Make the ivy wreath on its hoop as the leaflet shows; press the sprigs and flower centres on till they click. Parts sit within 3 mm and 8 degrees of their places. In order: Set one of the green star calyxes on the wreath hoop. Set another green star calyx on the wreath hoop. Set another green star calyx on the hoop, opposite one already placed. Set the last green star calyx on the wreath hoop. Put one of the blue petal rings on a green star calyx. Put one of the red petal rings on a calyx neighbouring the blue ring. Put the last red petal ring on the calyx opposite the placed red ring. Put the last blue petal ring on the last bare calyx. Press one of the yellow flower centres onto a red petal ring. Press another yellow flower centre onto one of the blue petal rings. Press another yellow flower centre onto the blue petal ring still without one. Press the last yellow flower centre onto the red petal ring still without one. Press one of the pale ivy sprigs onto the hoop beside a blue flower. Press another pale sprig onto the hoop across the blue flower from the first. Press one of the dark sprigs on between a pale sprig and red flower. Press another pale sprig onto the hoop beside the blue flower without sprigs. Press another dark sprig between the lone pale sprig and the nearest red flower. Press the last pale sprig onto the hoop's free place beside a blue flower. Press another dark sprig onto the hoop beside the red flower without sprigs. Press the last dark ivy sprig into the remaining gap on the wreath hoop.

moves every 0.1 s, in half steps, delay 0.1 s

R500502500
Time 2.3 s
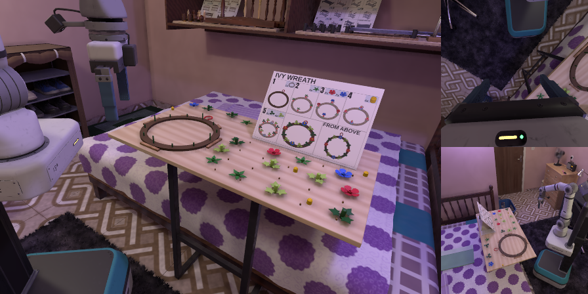C528 R448549378500600500485500599110e368453405

R500506500
R500518500e494516503
R500534500e493532501
R500546500e494542503
R500554500e497542500
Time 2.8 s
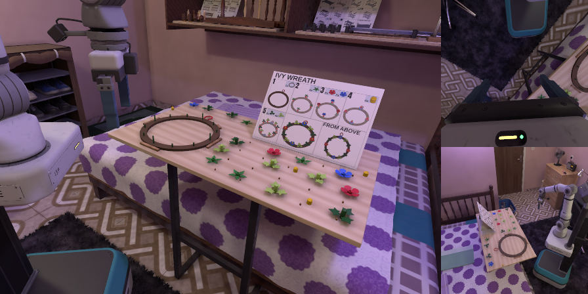C528 R448554378500600500485500599110e368457405

R500554500e497542500
R500546500e494540503
R500540500e491540503
R500542500e491540503
R500542500e493540501
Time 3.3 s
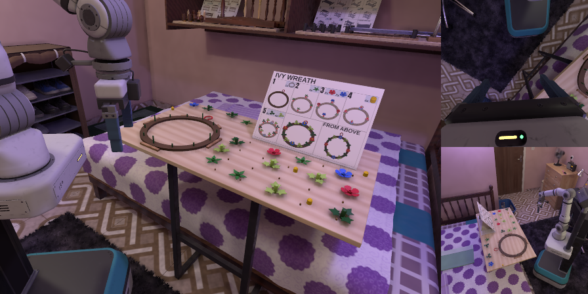C528 R448567378500600500485500599110e368468405

R500542500e493540501
R500542500e493540501
R500538500e491540503
R500524500e487534504
hold
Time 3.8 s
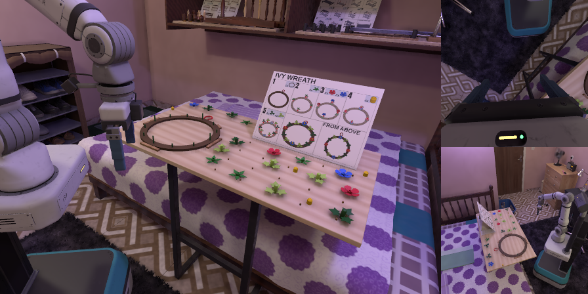C528 R448577378500600500485500599110e368479405

hold
hold
R500506500
hold
B500500498
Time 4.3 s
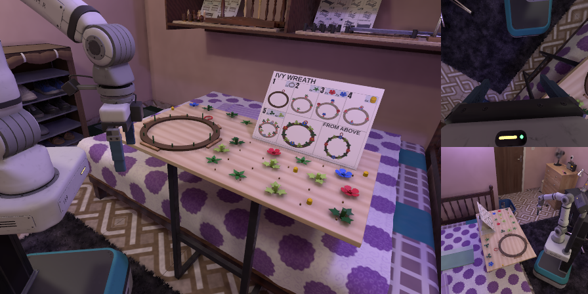C528 R448578378500600500485500599110e368481405

B501500490
B501500477
B502500460
R500502497 B502500444
R500502497 B503500429
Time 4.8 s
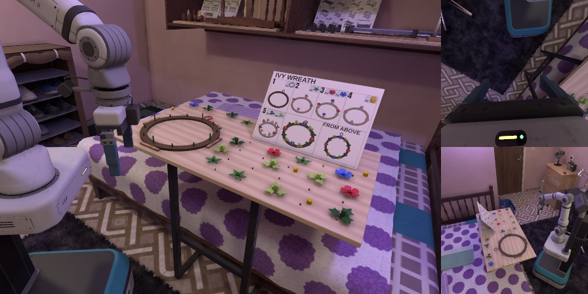C528 R447577373500600500490500600110e368481404

B503499415
R499502499 B504499403
R500504497 B505498396
B505499393
B505498393
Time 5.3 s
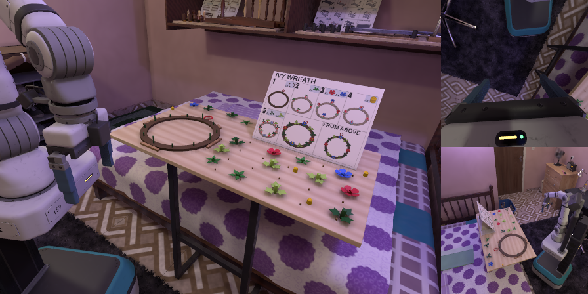C528 R439578351500600500513500599110e369481399

B504497396
B502497401
B503495411
B503495422
B501495436
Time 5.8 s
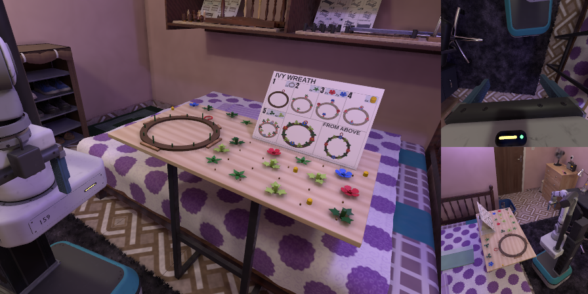C528 R425578329500600500537500593110e369481394

B501493454
R501504499 B501493471
B504493483
R501502501 B512493491
R504504499 B521493498
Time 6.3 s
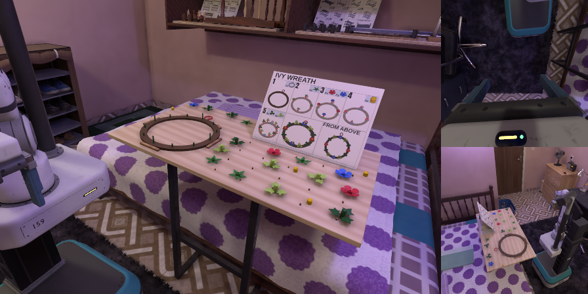C528 R419577322500600500547500588110e369481391

B529494506
B536495512
B542496514
B546497514
B549497514
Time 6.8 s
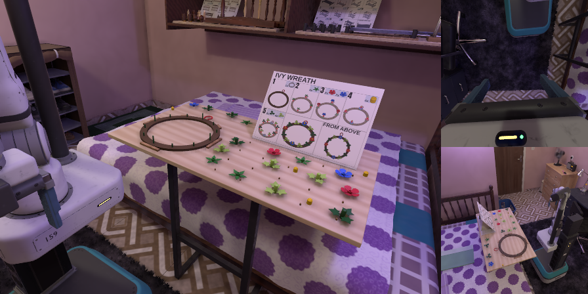C528 R434577310500600500549500587110e384481382

B550498514
B549498513
B546499513
B542499513
B536499513
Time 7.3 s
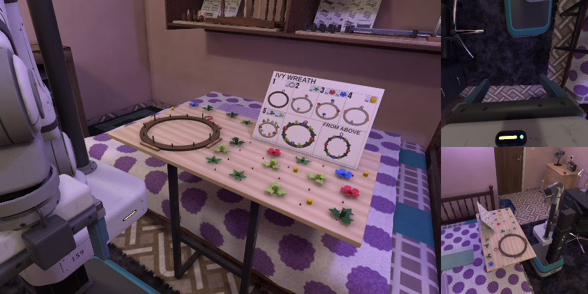C528 R456578297500600500549500587110e407481369

B529500513
B521500513
B512500513
B504500513
B501500515
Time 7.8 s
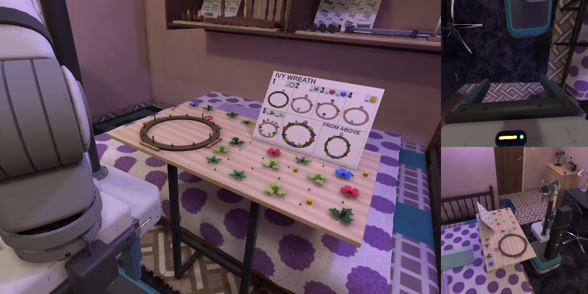C528 R467578292500600500548500588110e419481362

B501501519
R503504500 B502501526
B503501535
B504501544
B504501554
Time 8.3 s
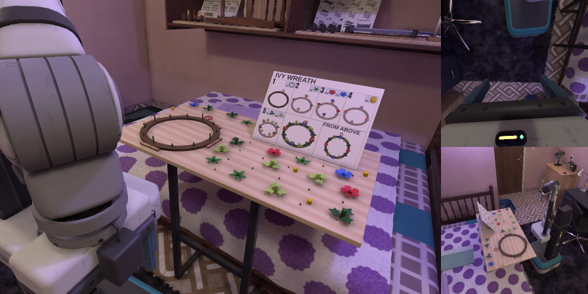C528 R473577295500600500543500590110e420481362

B505501562
R500502500 B506502571
B507502580
R501502501 B508503589
B509504594
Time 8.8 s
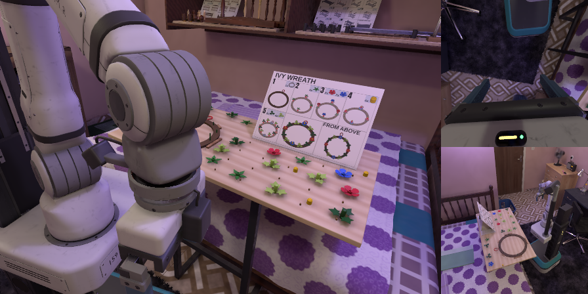C528 R488577308500600500527500596110e425481364

B510504601
B510503607
B511505610
B510505613
R500504500500498500500 B508504616
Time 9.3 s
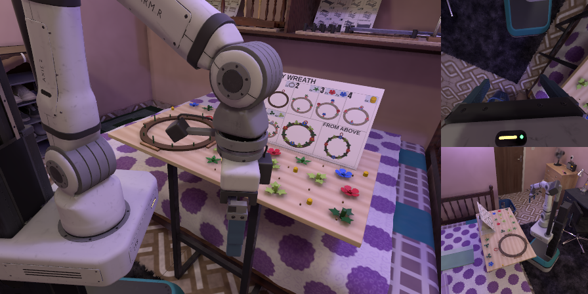C528 R509578333500600500500500600110e432481370

B511508613
B511508609
B507504604
B510509599
B511511592
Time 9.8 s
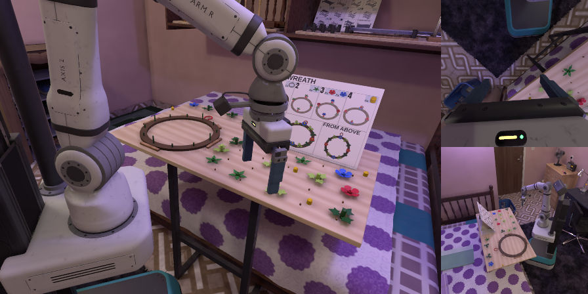C528 R522577369500600501464499593110e438481377

B508506589
R494498486 B512511585
B511511576
B507507571
B508511568
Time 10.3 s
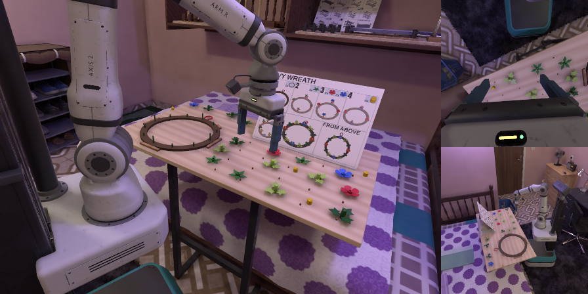C528 R525578405500600500437500577110e441481387

B506511562
B504510563
B505513557
B503512547
R501502493500502500500 B501512543
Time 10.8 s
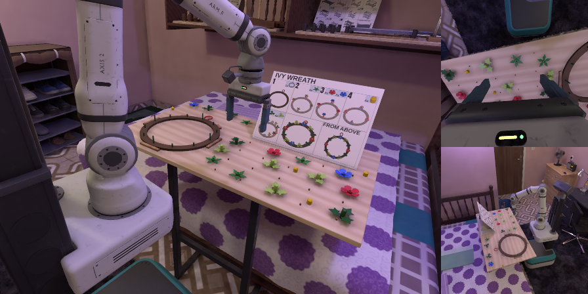C528 R519578432500600499422500562110e442481395

B501514538
R499504504500500500500 B499514534
B499514529
B500515523
hold
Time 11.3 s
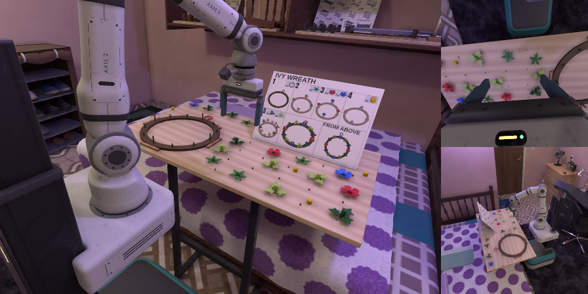C528 R516578440500600500416500555110e442481398

R503502497 B504515508
B514515506
B520514496
B517512485
hold
